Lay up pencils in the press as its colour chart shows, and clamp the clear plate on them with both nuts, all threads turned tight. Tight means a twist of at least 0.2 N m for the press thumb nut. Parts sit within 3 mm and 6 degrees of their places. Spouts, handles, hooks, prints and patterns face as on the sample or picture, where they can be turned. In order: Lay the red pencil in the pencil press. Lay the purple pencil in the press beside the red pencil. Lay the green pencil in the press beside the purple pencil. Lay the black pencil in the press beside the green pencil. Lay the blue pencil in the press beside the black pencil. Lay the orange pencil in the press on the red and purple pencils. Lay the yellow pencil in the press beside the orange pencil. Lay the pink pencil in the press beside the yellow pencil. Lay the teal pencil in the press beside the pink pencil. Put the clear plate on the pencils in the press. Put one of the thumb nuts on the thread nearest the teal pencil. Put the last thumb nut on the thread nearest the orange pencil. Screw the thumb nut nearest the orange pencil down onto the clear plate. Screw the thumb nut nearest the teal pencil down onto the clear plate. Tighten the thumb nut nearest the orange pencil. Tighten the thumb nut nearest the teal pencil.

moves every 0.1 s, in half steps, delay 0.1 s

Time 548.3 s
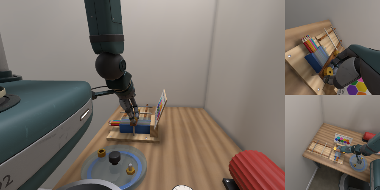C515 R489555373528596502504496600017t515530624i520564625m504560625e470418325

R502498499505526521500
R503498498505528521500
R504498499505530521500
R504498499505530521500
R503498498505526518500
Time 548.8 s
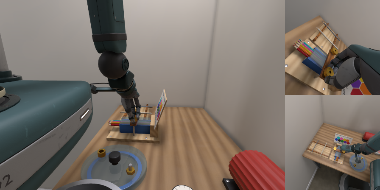C515 R489555373512599502526495596017t511530624i521563625m504561625e471418324

R503498498503520515500t510529489
R503498498501512509500
hold
Rt512529489
hold
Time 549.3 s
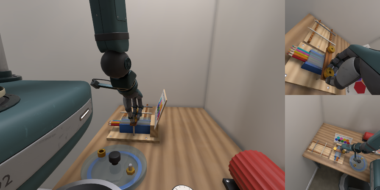C515 R490555373502600503540497591016t509530624i521563625m504561624e472417324

Rt513529489
hold
R502500499502504503500t514529488
R502500496505512507500
R504498495505518511500
R505500497506520513500
R503500498506520513500t515529489
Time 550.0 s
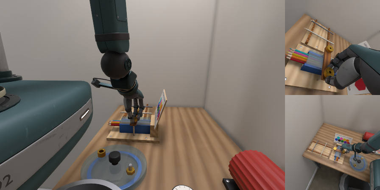C515 R490555373497600506548496588016t510530623i521563625m504561624e472418324

R502500496507518510500
R502500496506512508500t516529488i499480492
hold
hold
R502500496503510505500t517529488i498479492
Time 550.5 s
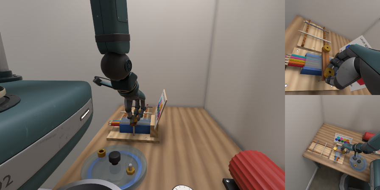C515 R490555373491599511557496582016t510531623i522563625m504561624e473418324

R502500496507516510500
R502500496511520512500
R502500496511522512500t518529488i497478491
R502500496511520512500
R501500497508516509500
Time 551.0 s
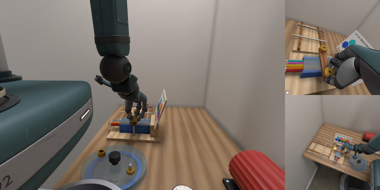C515 R490555372485597519568496573016t511531623i523563626m504561624e474419324

hold
R500500500501504502500
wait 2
Rt510515496i498488496m500495499
Rt499500500i500499500m500499500
Rt500498500i500502500m500502500
Rt501496500i500504500m500504500
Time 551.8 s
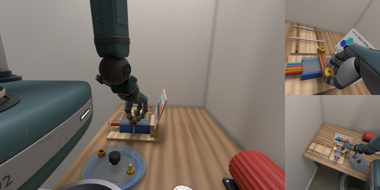C515 R490555372483596522571496570017t509530624i523564626m504562625e474419325

Rt504490500i500510499m500510500
Rt505488500i499511499m500512500
R502500499t504493500i498507499m500509500
Ri498502500m500503500
hold
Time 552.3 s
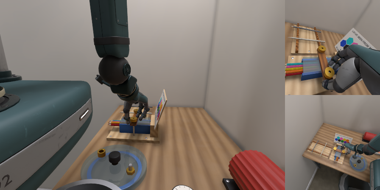C515 R490555372483596523572496570041t514518624i522575625m504574625e474419325

Rt501501501
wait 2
R500496500499498498500
R498490501497492495500
R497488502492484488500
R497492502489476483500
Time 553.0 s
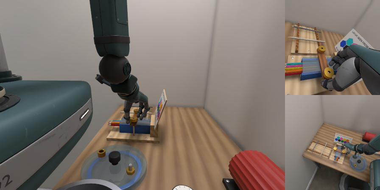C515 R490554372484596521570496571040t515519625i521575625m504574625e474418324

R498498504486470480500
R498498504486468480500
R497498502486470480500
R497498502486470480500
R497500502488468479500
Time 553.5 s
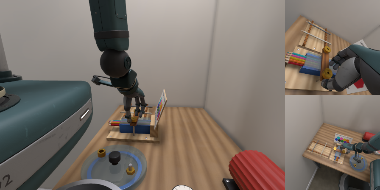C515 R490553372497600507549495587040t515519625i521575625m504574625e472416322

R495500503491468480500
R494500502493468478500
R496500501494468477500
R494504499494470477500
R494510499496470476500
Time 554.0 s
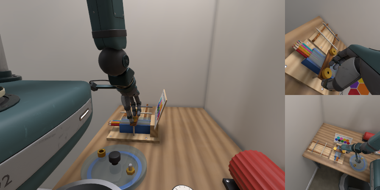C515 R490553373516599501520496598040t515519625i521575625m504574625e470416322

R496510501498476482500
R498506501499488491500
hold
R499500498
hold
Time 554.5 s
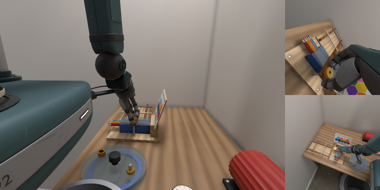C515 R489554373529596502503497600040t515519625i521575625m504574625e470418325

Rt500505500i500495500m500496501
hold
Rt500505500i500495500m500495500
Rt500505500i500495500m500494500
Rt500505500i500495500m500494500
Rt500505500i500495500m500495500
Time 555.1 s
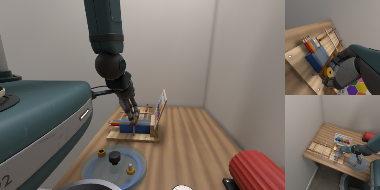C515 R489554373528596502504497600028t515525625i521569625m504569625e470418325

Rt500502500i500495500m500494500
Rt500499500i500499500m500494500
Rt500502500i500498500m500499500
Rt501513497i499492498m500497498
Rt502523493i499486496m501495497
Rt502523492i499486495m501493497
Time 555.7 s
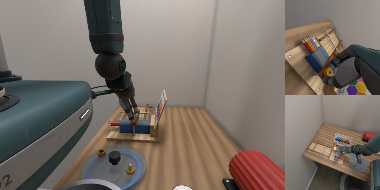C515 R489554373528596502504497600020t515529625i521565626m504562626e470418325

Rt502523492i499484495m501492497
Rt502523492
hold
Rt502524491i499483494
Rt502525491m500491496
R501500502502504503500i499482494
R503500501502514511500t502526490
R504498499504522517500t503527490i500482493
R504498499505528521500t503528489i500481493m501491496
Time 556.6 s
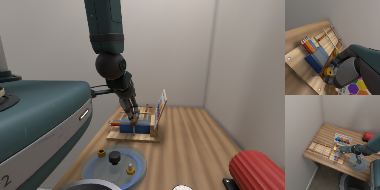C515 R489554373524597502510496599018t515530624i521564626m504562625e470418325

R507500500506530523500t504530488i499480492m501490496
R506500498506530523500
R506500498504526519500t506530488
R506500498504522517500t508530488
R506500498503516512500
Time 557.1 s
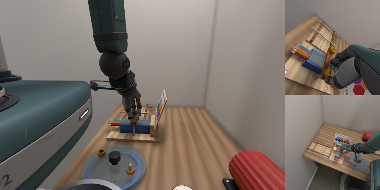C515 R489555373505600502535496593017t511530624i522563625m504562625e471417324

hold
R503500498t511530488m500489495
hold
hold
R505500497503508505500t512530488
R505500497504516509500
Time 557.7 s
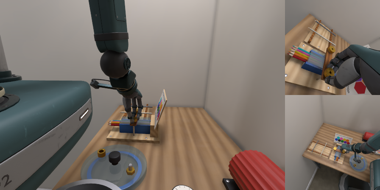C515 R489555373502600503541496591017t510530624i522562625m504562625e471417324

R507500495506520513500
R507500495507522514500t514530488
R507500495508520512500
R505500497506514508500
R502500496503508505500
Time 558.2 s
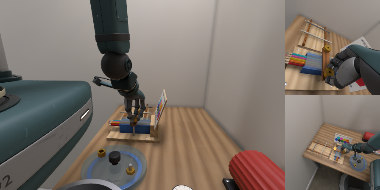C515 R490555373492599510555496583016t511530624i522563625m504561624e472418324

Rt515531487i498480492m500492497
hold
R502500499
R502500499500502500500
R502500499503508505500
R502500499507514507500t516530487i498479492
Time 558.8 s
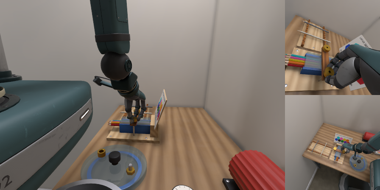C515 R490555372490599511558496581016t511531624i522564625m503560624e473418324

R502500496510518510500
R502500496511522512500
R503500498511520512500
R502500499508514509500t518530487i497478491
R502500499503508505500
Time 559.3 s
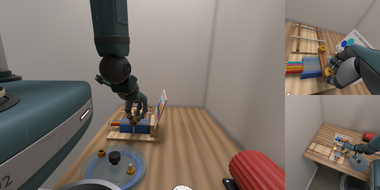C515 R490555372484596521570496571015t510532624i523564626m503561625e474419324

hold
hold
R502500499504504502500t512523492i498483494m501493498
R502502499505508504500t505508498i499494498m500498499
R502502499506508505500t500499500i500501500m500501500
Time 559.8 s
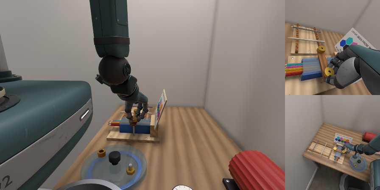C515 R490554372482596524573496569016t510531624i522564626m503561625e474419325

R501502497506510505500t501497500i500503500m500503500
R501502497506508505500t502495500i500505500m500505500
R501502497505508504500t505486500i500514499m500511499
Rt506486500i500511499m501513500
R502500499t504492501i499505500m501509501
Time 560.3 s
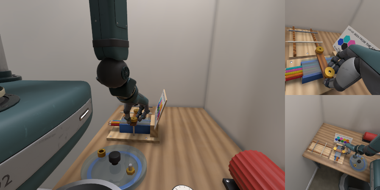C515 R490555372480593530577496563036t512521624i522575625m503570624e475420326

R502498499500500500500t502499501m501503501
hold
R500496500i500499500
R500484500
R500470500
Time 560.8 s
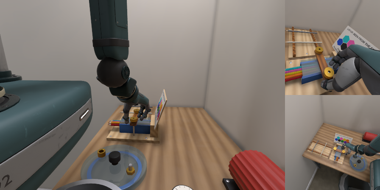C515 R490554372480593530578496563044t515517625i521576626m504576625e475420326

R499468503499496498500
R500476507497492495500
R501486516495484489500
R500494524493478483500
R499498527492474481500
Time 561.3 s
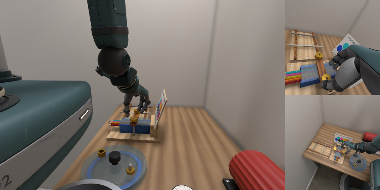C515 R490548374484595526572494569043t515517625i521576626m504576625e472415320

R499500527491472480500
R499500527491472480500
R499498527491472480500
R498498526489472481500
R498498526491472480500
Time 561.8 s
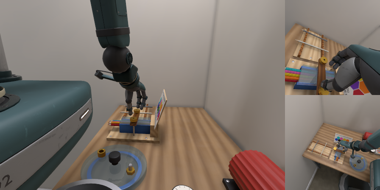C515 R491548381497599515550489586043t515517625i521576626m504576625e470416322

R498500526492474481500
R499500527492474481500
R499500527491472480500
R498500526491472480500
R498500526489472481500
